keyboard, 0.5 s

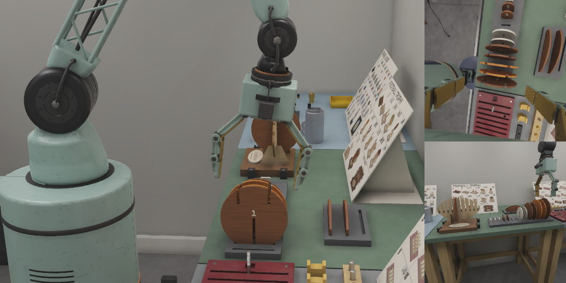R 84 542 1435, -14 99 4, 98 15 -14, 170. Base. Camera 700, -1 29 96, 100 3 0

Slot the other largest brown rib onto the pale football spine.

> a8 f87
